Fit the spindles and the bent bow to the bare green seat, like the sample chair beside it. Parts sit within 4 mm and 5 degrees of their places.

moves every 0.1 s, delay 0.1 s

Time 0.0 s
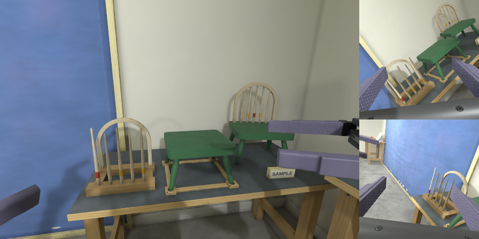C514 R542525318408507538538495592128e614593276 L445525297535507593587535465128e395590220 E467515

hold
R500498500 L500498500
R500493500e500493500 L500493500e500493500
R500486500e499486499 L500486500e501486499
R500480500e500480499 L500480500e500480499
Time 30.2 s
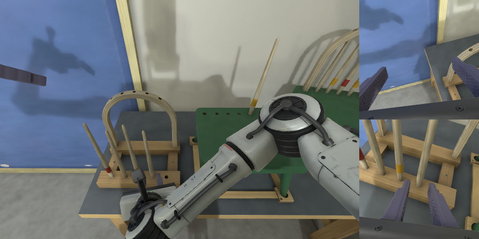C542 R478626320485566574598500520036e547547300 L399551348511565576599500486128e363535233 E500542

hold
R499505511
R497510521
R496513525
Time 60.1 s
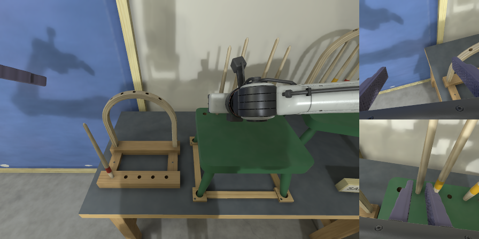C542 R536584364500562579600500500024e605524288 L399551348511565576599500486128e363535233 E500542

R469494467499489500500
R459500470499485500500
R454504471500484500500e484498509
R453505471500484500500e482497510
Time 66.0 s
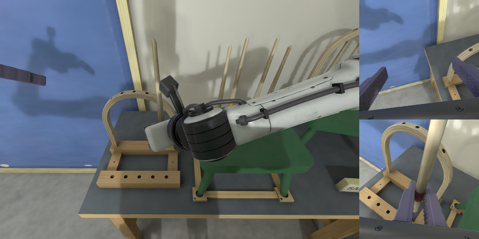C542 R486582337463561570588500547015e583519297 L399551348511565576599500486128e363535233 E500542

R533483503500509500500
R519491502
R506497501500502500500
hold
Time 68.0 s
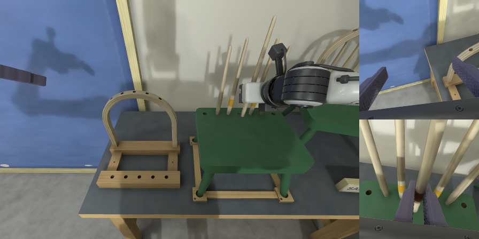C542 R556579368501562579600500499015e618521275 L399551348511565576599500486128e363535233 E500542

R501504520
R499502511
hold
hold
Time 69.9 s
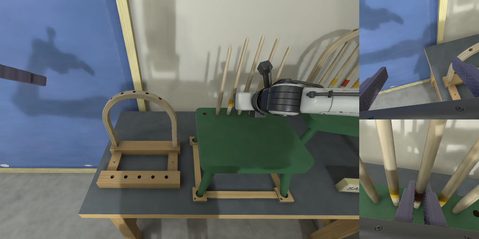C542 R557591376500561579600500499015e615527280 L399551348511565576599500486128e363535233 E500542

hold
hold
hold
R501498498 L501500500500500500460
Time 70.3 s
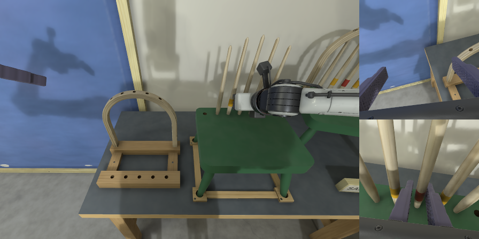C542 R557591376500562579600500500024e615527280 L399551348511565576599500486128e363535233 E500542

R501493491e504493495 L503505500500500500460
R500487482 L507511501500499500460
R499482472 L511518501500498500460
R497479467500500500520 L515524501500498500460
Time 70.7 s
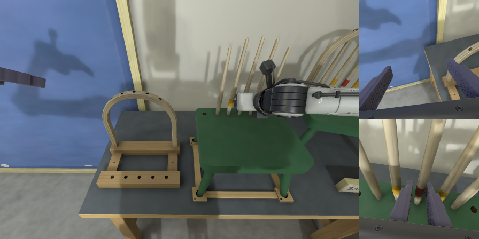C542 R557588371500561579600500500024e616525278 L400553348510565576599500487097e363535233 E500542

R484481469499500500500 L518528501500498500466
R469486474 L520530502499497500500
R457494483 L520533503499497500500
R450501491498500500500e461490532 L521533502500497500500
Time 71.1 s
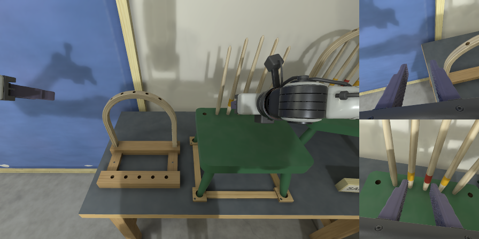C542 R552581360500562579600501500043e617522277 L406563349508565576599500490044e364537236 E500542

R447504493 L521532502500497500500
R446502494499500500500 L520532502499498500500
R446503494499500500500 L520533503499498500500
R447504494498500500500 L519533504500497500500
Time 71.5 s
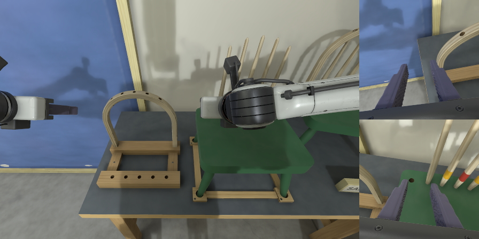C542 R527581355500563577600500499044e598519291 L417580350504566575600500495044e365540242 E500542

R448509495 L518533505500497500500
R451517497499499500500 L517534506500497500500e508513521
R461530501499499500500e460516511 L516534508
R473541506e469522508 L514533510
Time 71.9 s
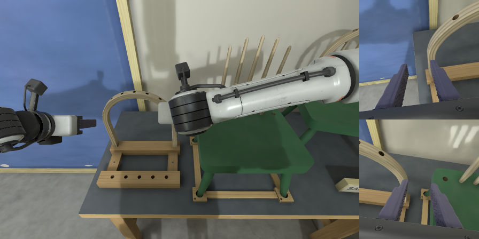C542 R504585353501565576600499499044e576521299 L425595352501566575600500499044e368547252 E500542

R486547508 L513532510
R495548509 L511529510
R499539508 L507522508
R501528506 L504515505
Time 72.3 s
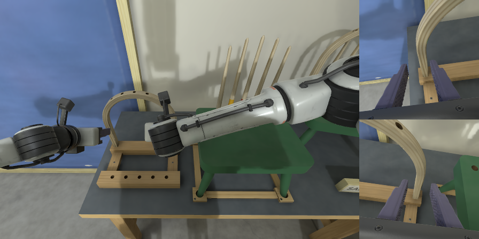C542 R496603355501566575600499499044e565533302 L430607356500566575600500500044e373554259 E500542

R501514503 L502507502
hold
L500500500
hold
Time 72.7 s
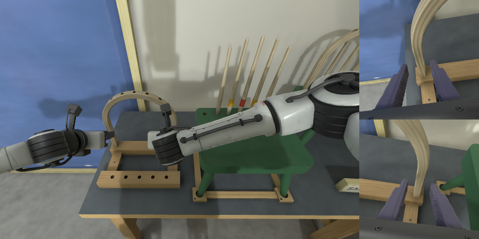C542 R496613357500566576600500500044e564538302 L432613358500566575600500500044e374556260 E500542

R500501501 L500501501
R500505507 L500504507
R500509514 L500509514
R500512518 L500512518
R501513520 L501513520
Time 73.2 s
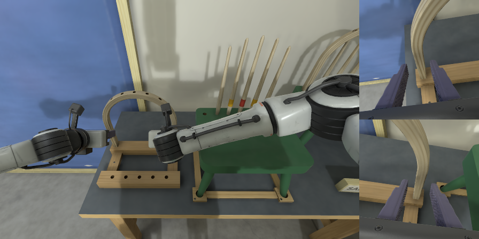C542 R496615361500566576600500500044e564539302 L432615361500566575600500500044e376557262 E500542

R501513520 L501513520
R501513519 L501513519
R501510516 L500510516
R500507512 L500507511
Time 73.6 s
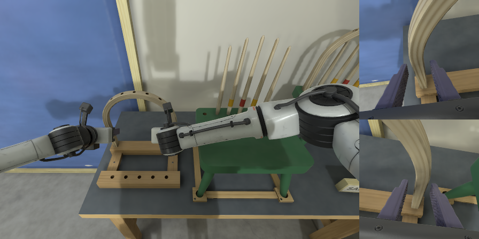C542 R496621369501566575600500500044e562543302 L432621370500566575600500500044e380561267 E500542

R500504506 L500503506
L500501502
hold
R500499500500500500460 L500500499500500500460
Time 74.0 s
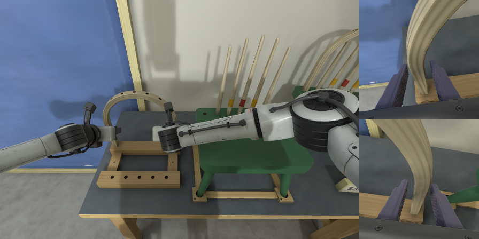C542 R496623372500566575600500500044e561545302 L432623373500566575600500500044e382562269 E500542

R500499500500500500460 L500500500500500500460
R500500500500500500460 L500500500500500500460
L500500500
L500500500500500500470
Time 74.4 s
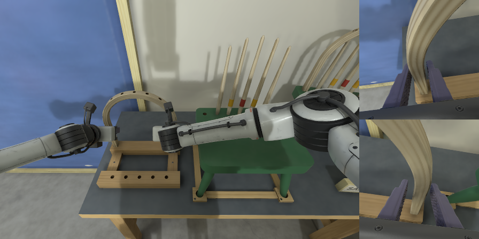C542 R496623372500566575600500500037e561545302 L433623373500566575600500499020e382562269 E500542

R500500500500500500474
L499500500
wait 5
R500488500 L499488500
R500476500 L499476500
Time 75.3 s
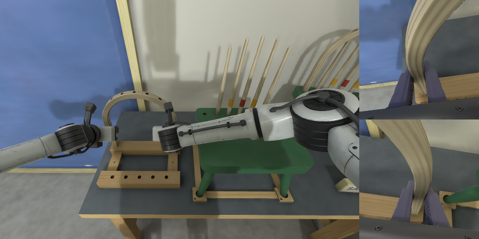C542 R496623372500566575600500500020e561545302 L433623373501566575600500499020e382562269 E500542

R501467500e506477501 L499467500e495483502
R501463499e507474501 L500463500e497488502
R503456496e510472499 L501456497e495481501
R505452492e513471498 L503451492
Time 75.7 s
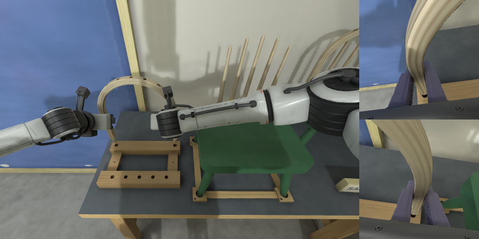C542 R497607372501566575600500500020e563536302 L433607373501566575600500499020e380557269 E500542

R507450488e516469496 L506449488
R509451485e517469494 L508451486
R509451483 L508451484
R509453483 L508452484
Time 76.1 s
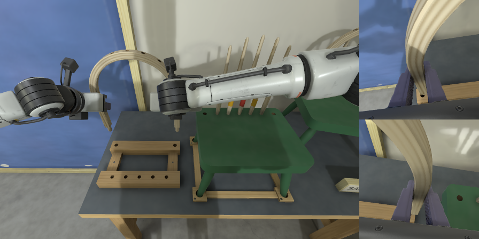C542 R500585366501565576600500499020e569522300 L436585367501566575600500499020e378548269 E500542

R508458485 L507458486
R507467488 L505466489
R503481494 L502481494
R501494498 L500493499
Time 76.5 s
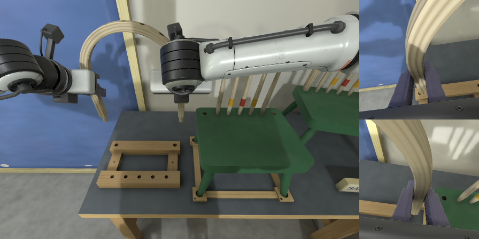C542 R503569361501566576600500499020e575512297 L439570361501566575600500499020e377542270 E500542

hold
hold
R515501500 L514500501
R532501500 L530500501
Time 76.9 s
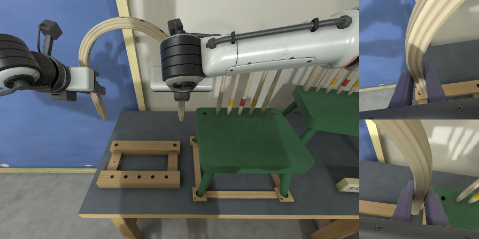C542 R504568360501565576600500499020e576511297 L440568361501566575600500499020e378541270 E500542

R545501501 L544500501e525498530
R551501500 L549500501
R553501500 L552500500
R554501500e546504474 L552500500
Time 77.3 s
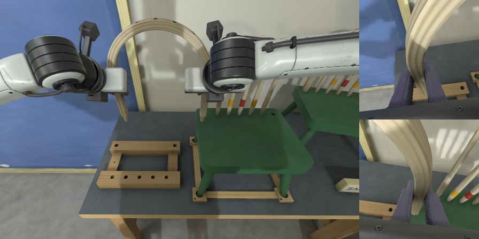C542 R523569360500565576600500500020e593513292 L460569361500566575600500499020e389541282 E500542

R554500500500501500500e544504471 L553500501
R554500499 L553500501
R554500500 L552500500
R554500500 L552500500
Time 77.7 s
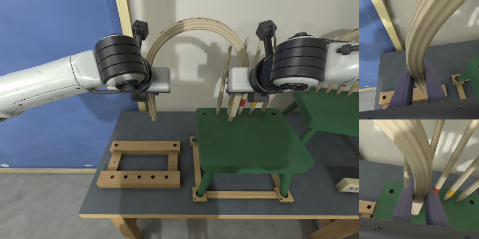C542 R547568360500565576600500500020e612515279 L483568361500566575600500499020e408541295 E500542

R554500500 L553500501e547494514
R554500500 L552500501
R554500500 L552500501
R552501502 L550500503
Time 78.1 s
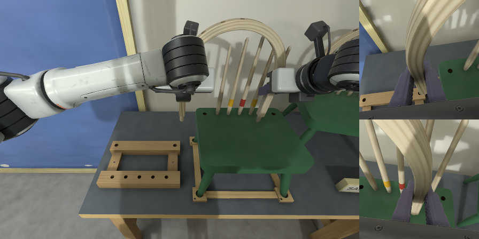C542 R570569360500565576600500500020e627521263 L507569361500566575600500499020e430539302 E500542

R543501509 L541501510
R532502517 L530502517
R519503524e497496506 L518503524
R511503527 L509503527
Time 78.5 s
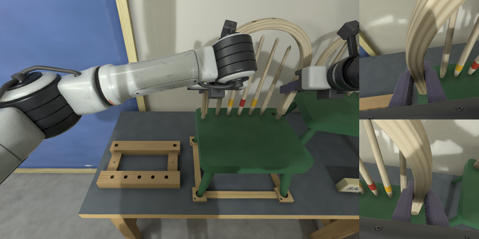C542 R587569365500565576600501500020e632526254 L523569366500566575600501499020e449537302 E500542

R505502525 L503503526
R501503521 L500502522
R500501513 L498501513501500500500
R500500505 L498500505
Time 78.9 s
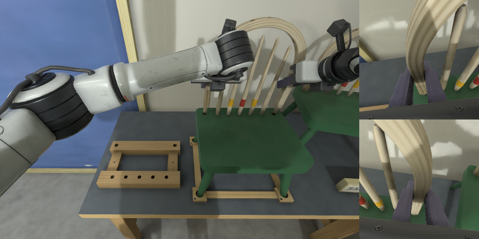C542 R589571374500565576600501499020e629524260 L525571375501566575600500499020e454537301 E500542

hold
hold
R501504500499500500505 L499504500500500500505
R501508499 L500508499
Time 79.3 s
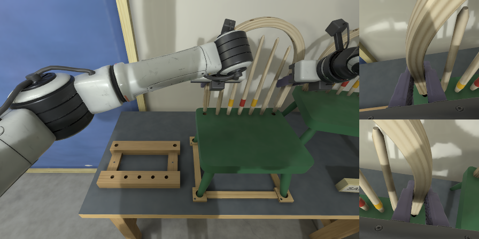C542 R589571375500565576600500499020e629524261 L525571376501566575600500499020e454537301 E500542

R501510500 L500509499
R501510500 L499509500
R500511500 L499511501
R500513500 L498513501
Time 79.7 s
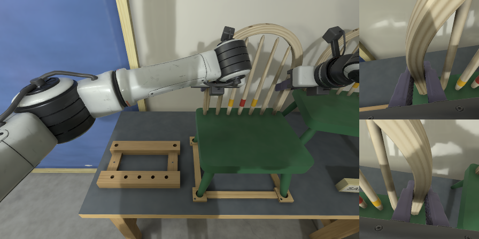C542 R589575375500565576600500500020e629525261 L525575375501566575600500499020e454539301 E500542

R500514501 L498514500
R500513500 L499513500
R500509500 L499508501
hold
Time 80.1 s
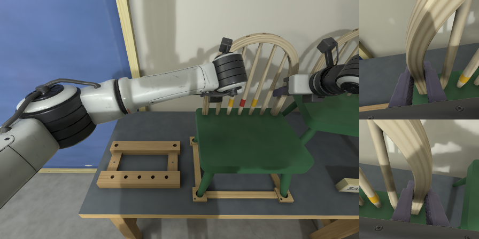C542 R589580375500565576600500499020e629527261 L525580375501566575600500499020e454542301 E500542

L498501500
hold
R500501500499500500512 L499501501500500500512
hold
hold
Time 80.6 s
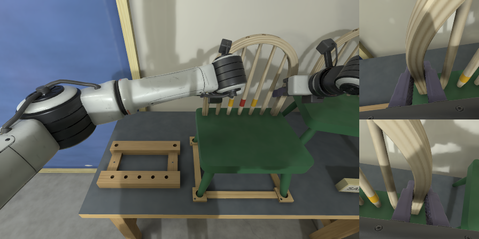C542 R589580375500565576600500500020e629527261 L525581375501566575600500499020e454542301 E500542

hold
L501500498500500500500
R499497496 L500495492
R499494491 L500490484
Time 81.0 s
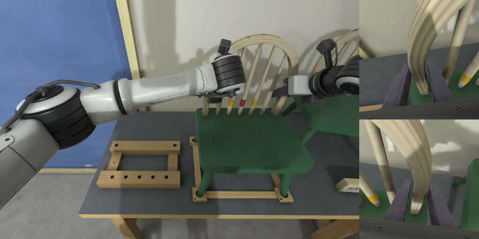C542 R589581375500566575600500499032e629527261 L525581376501566575600500499032e453543301 E500542

R499490486 L500484477
R500488482 L500481472500500500540
R500487480 L496481470500500500540
R500487479 L490483471500499500540e487486502
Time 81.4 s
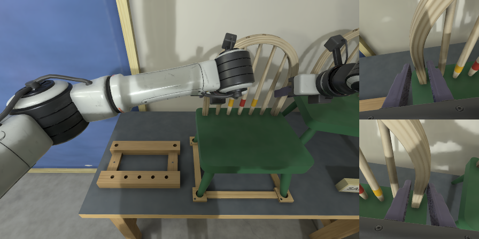C542 R589577369500566575600500499032e631527257 L525574366501566575600500499032e451540302 E500542

R500487478500500500500 L478487475499499500540e476482501
R500487477500500500540 L466491479499500501528
R499489476500500500540 L460495482
R499490475500500500540 L459496484
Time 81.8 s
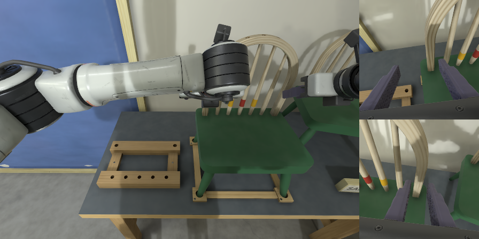C542 R589571359500566575600500499032e634528249 L515568355501566575600500499080e440535303 E500542

R501492476499500500540 L460497486e459488494
R501494478500500500540e504504483 L462498487e462485492
R500496482500500500532 L469497489
R499496487 L478498492
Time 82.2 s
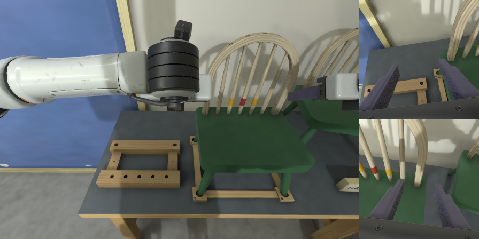C542 R589566349500566576600500500070e637530240 L498566348501566575600500499080e423531300 E500542

R500500493 L489501496
hold
L500500500
hold
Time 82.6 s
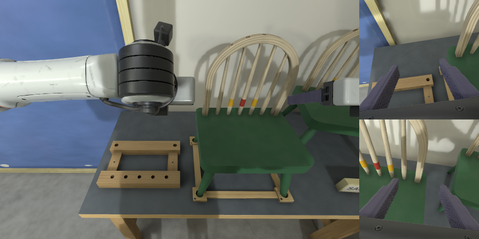C542 R589566345500565576600500499080e638531237 L492566346501566575600500499080e417531299 E500542

hold
hold
hold
hold
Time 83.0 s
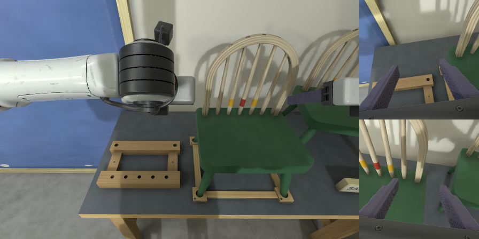C542 R589566345500566575600500500080e638531238 L492566346500566575600500499080e417531299 E500542

hold
hold
hold
hold
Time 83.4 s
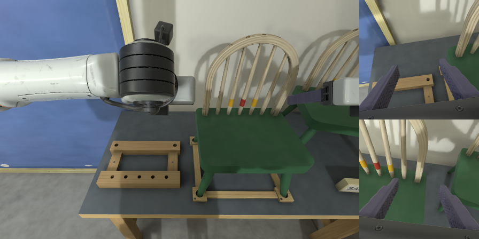C542 R589566345500566575600500499080e638531238 L492566346500566575600500499080e417531299 E500542

done
